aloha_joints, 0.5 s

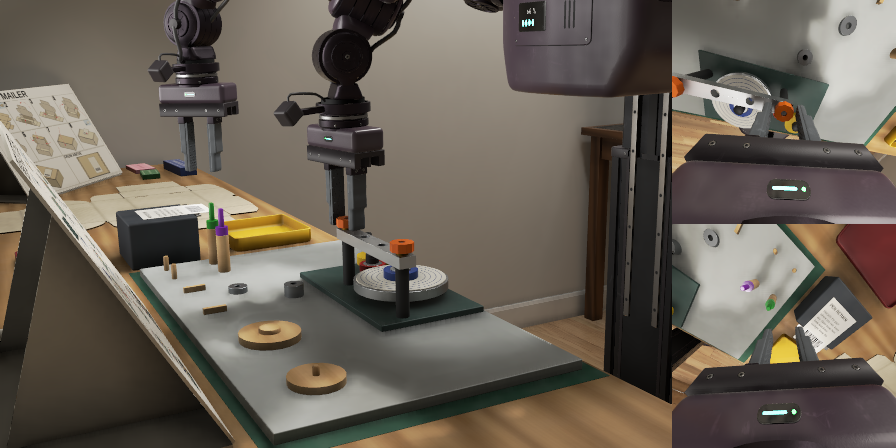R joints 112 42 -123 82 -74 18 83, 555 -297 163, 0 0 -100, 71 -70 0, 32. L joints 122 -7 -135 98 -38 26 -157, 436 -31 113, 0 0 -100, 17 -99 0, 34. Torso joints 697. Base. Camera 861 903 342, -39 -89 -23, -91 41 -3
[2.137, -0.116, -2.359, 1.711, -0.658, 0.450, -2.733, 0.31, 1.950, 0.726, -2.151, 1.431, -1.288, 0.317, 1.449, 0.29, 0.697, 0.000, 0.000, 0.000]

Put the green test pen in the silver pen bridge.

[2.200, -0.008, -2.322, 1.791, -0.718, 0.467, -2.587, 0.31, 1.950, 0.725, -2.151, 1.430, -1.288, 0.317, 1.450, 0.29, 0.697, 0.000, 0.000, 0.000]
